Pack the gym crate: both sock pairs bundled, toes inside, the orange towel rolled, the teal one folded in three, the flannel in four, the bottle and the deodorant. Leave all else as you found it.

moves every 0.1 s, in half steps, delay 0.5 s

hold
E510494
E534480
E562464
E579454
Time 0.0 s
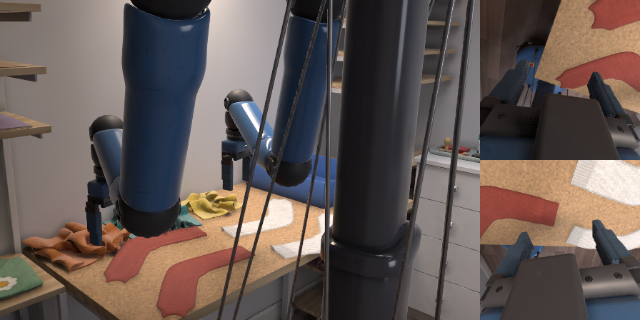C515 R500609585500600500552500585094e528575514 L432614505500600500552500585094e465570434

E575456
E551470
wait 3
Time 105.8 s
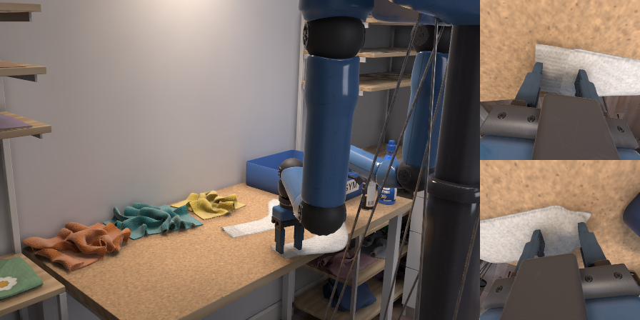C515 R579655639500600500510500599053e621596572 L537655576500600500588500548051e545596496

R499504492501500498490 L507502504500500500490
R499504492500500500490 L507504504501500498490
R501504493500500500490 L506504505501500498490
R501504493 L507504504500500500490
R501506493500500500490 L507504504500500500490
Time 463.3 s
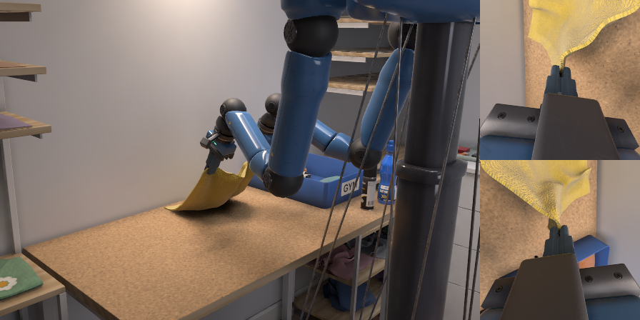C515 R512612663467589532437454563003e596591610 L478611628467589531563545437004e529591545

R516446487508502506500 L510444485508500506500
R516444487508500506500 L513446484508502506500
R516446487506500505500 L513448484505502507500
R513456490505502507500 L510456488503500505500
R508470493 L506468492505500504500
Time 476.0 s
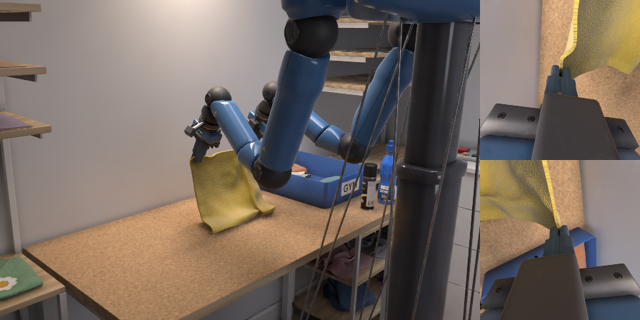C515 R510605674469589533439455565003e589588616 L466605632469589533562545436004e522589551

R474528526495500493500 L474528526495500496500
R476528527497500495500 L476528527495500496500
R477528525495500496500 L477528525495500496500
R481522521495500496500 L481522521495500496500
R486514514 L486514514
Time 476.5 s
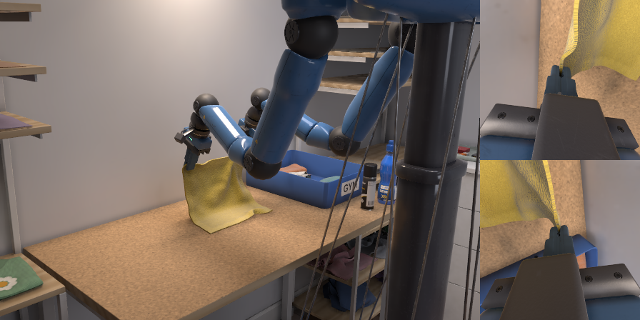C515 R503613682474592528437462567003e582584622 L459614640474592528564539433004e516584559

R495506506 L495506506
R500502500 L500502500500500500500
L501498498
hold
R500498500498500499500
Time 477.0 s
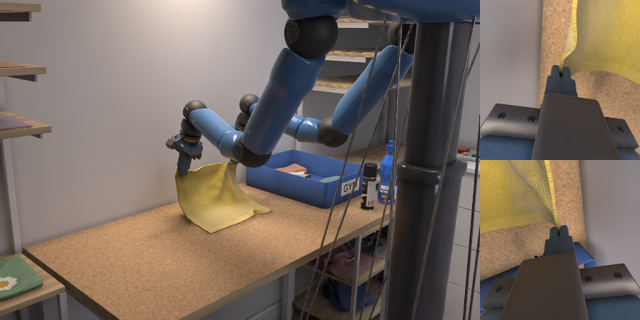C515 R497621688478595524435467569003e575579628 L453621647477594524565533432004e510579566

hold
hold
hold
hold
R506502492 L506502492
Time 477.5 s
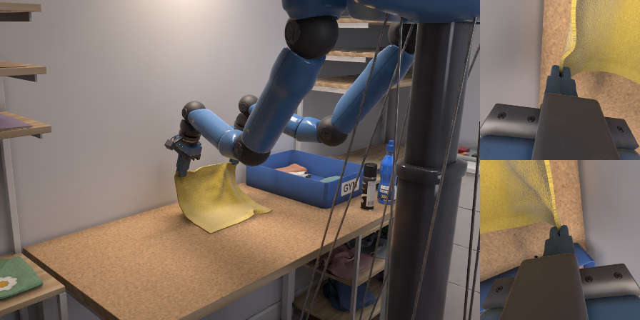C515 R496621689478594524435467569003e574578629 L452621647477594524565533432004e510578567

R513506484 L513506484
R519512477502500501500 L519512477502502501500
R524514470 L525512472
R528516469502498501500 L528514469502500501500
R528516469500498503500 L526516467503500503500
R526518467502500504500 L525518469503500503500
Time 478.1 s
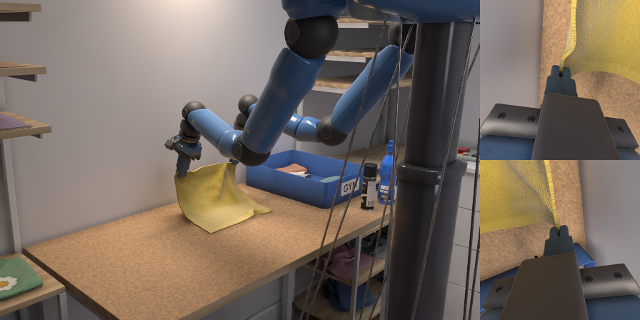C515 R497621688478595524435468569003e574578629 L453622647477594524565533432004e510578567

R525518469503500503500 L525518469503500503500
R525518469503500503500 L525518469503500503500
R525518469503500503500 L525518469503500503500
R525518469503500503500 L524518470505500504500
R524518470503500503500 L524520470503500505500
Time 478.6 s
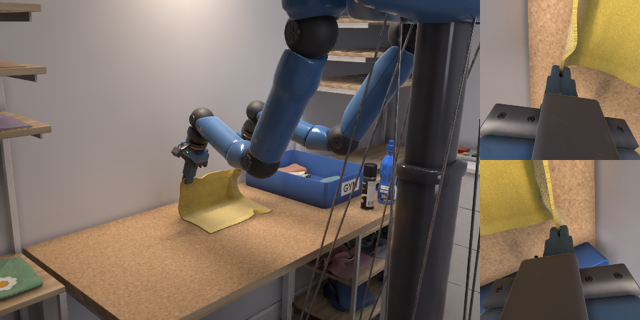C515 R503625681476594525435466568003e582584622 L459625639476594526564535432004e516585558

R523522472503500503500 L524522470502500504500
R523524472505500504500 L523524472503500503500
R523524472505500504500 L523526472503500503500
R521526474503500505500 L523526472505500504500
R520528472503500505500 L520528472505500504500
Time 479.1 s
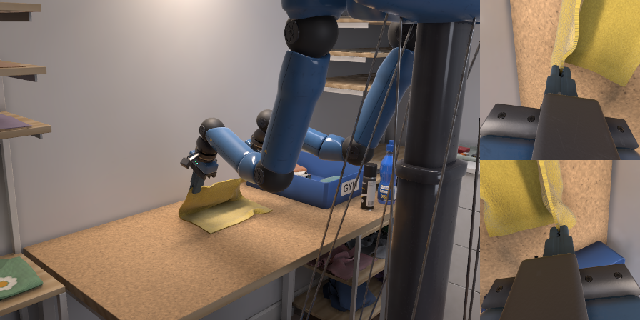C515 R510631672473592528436462567003e592590614 L466630631473592529563539433004e524590547

R520530472503500503500 L519528474505500504500
R519530477503500503500 L519530477505500504500
R518530478505500504500 L519530477503500503500
R516532477505500504500 L516532477502500504500
R515532479503500505500 L515532479503500505500
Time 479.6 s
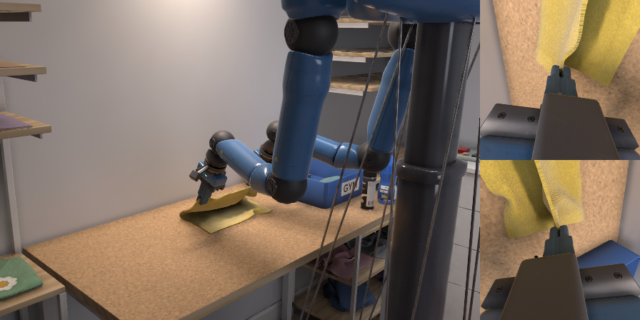C515 R516637664470590531438457565003e602593607 L472637623470590532562544435004e531593536

R513526484 L512528482
R509520489503500503500 L507520488502500501500
L504510495
R500504497
L500500500
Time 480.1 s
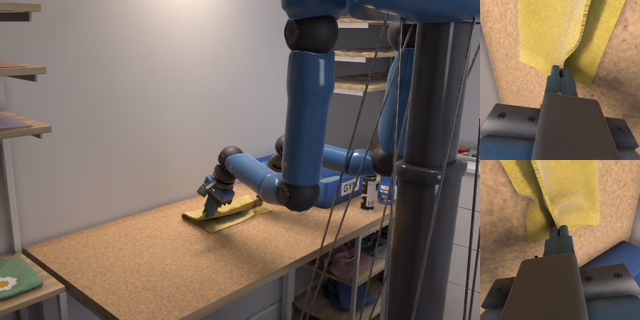C515 R521646658468588534439453564003e611594601 L477646616467588535560548436004e537594527

hold
hold
hold
R504500501502500501500 L501500498502500501500
R508502499503500503500 L501502498503500503500
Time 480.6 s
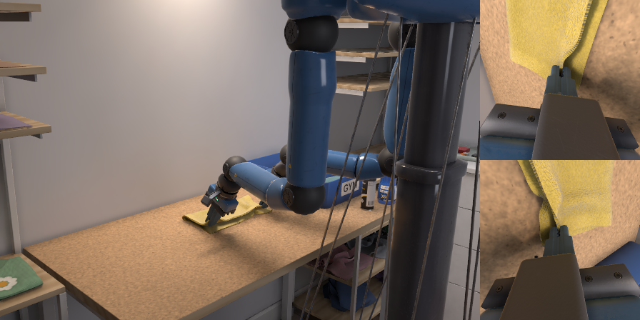C515 R523650655466587536440451563003e615594599 L479650614466587536559550437004e539594523

R510502498505500504500 L503504497505500504500
R510502498505500504500 L504504495505500504500
R510502498505500504500 L504502495505500504500
R510504498503500505500 L501502496
R510504498503500505500 L501504496503500503500
R508502499505500504500 L503504497505500504500
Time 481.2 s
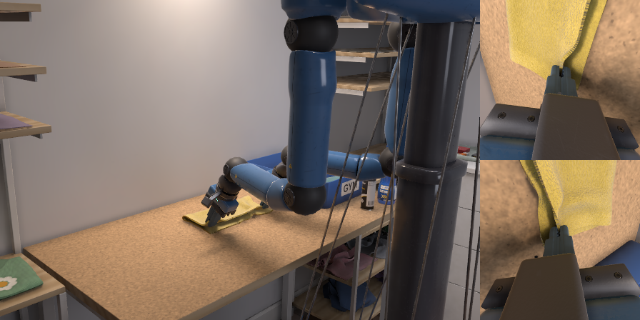C515 R524651655465586537441449562003e616594599 L479651613465586537559551438004e539594523

hold
hold
R501500498
hold
R500500500500500500510 L500500500500500500505
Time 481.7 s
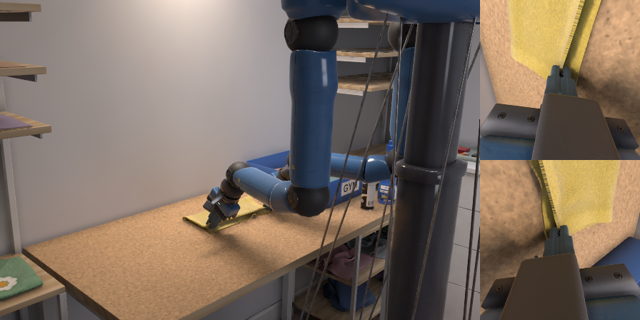C515 R526652654462583540443445560003e620594597 L480652612462583541557555440004e541594520

R501500498500500500506 L501498498
R504498498500500500512 L501496496497498500511
R505496497 L501496496
R504496495500500500509 L503496497500500500507
R504496495 L503496497
R503496497 L503496497
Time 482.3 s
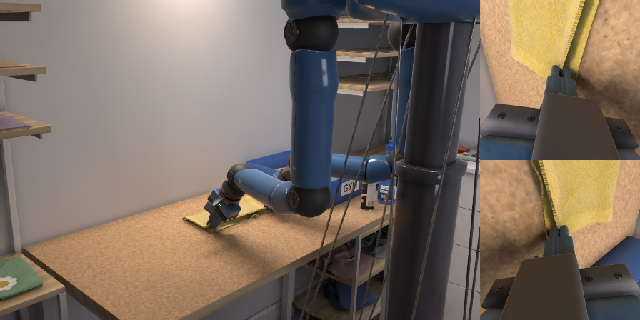C515 R526652654461583541443444560003e621594596 L480652612462583541557556440004e541594519

hold
L501498498
hold
hold
R506494492498500499503 L508494493498500499503
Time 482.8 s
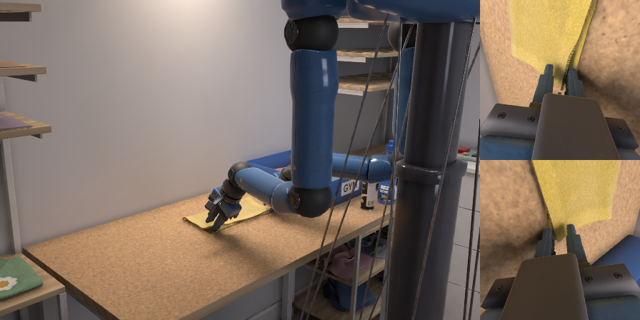C515 R528651653461583541443444560022e622594596 L480651611462583541557556440022e542594518

R513486484497500497506 L514488486497500497506
R516478480495500496500 L519480479497500497500
R518472481495500496511 L521472481497500497505
R512466489493500492500 L513466487494500495500
R507464498492500491505 L502464494489500491505
R503460505489500491500 L496462499489500488500
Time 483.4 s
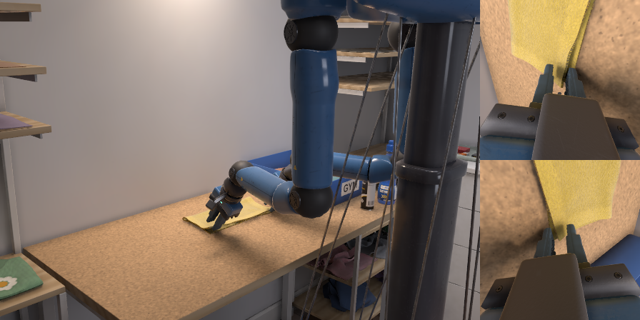C515 R529650652462583540443445561022e623594596 L482650610462584540558555440022e542594517

R502460510488500490500 L493460499490500490500
R501466508492500491500 L493466499491500492500
R502474507495500493500 L494474498492500494500
R502486504 L496484499
R499494502498500499503 L500494500500500500503
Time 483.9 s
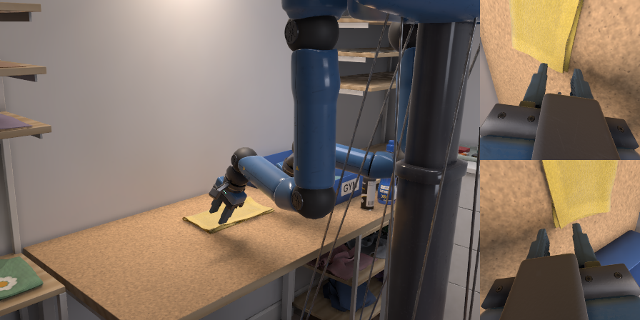C515 R532641649467588535439452564038e624594595 L485641606467588534560548436038e543594516

hold
L500500500
hold
hold
hold
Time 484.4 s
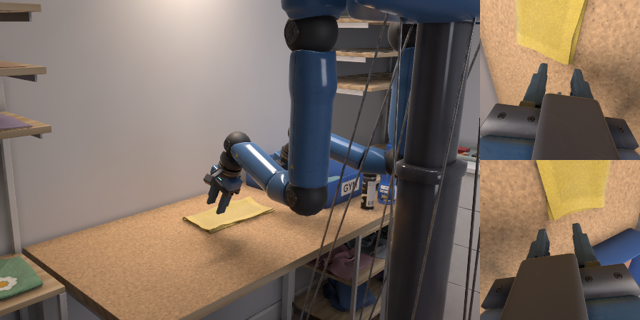C515 R532634651472591529437460566038e619594597 L483634606472591529563540434038e540594521

R494494498499508502500 L493496489
R484490495495514503500 L485490477
R472484490491520505500 L479486465
R463478488488526506500 L474484456
R462478487488530506500 L471482453
R462480487488530506500 L471482453500500500503
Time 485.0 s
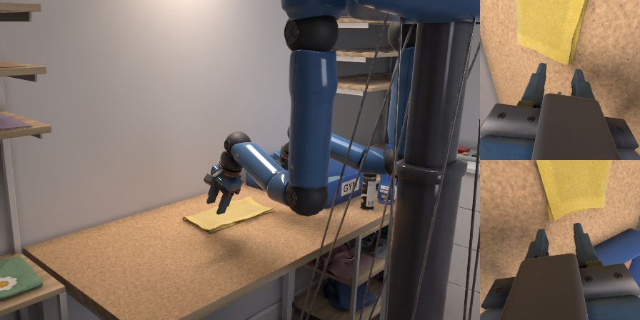C515 R532634651473592529437460567041e618594598 L483634606472591529563541434041e540594521

R463480485488530506500 L471484453
R461480484487530507500 L472484455500498500504
R461484484487528507500 L474484456502498501500
R460486483487528507500 L473486457500500503505
R458490482487530507500 L473486457
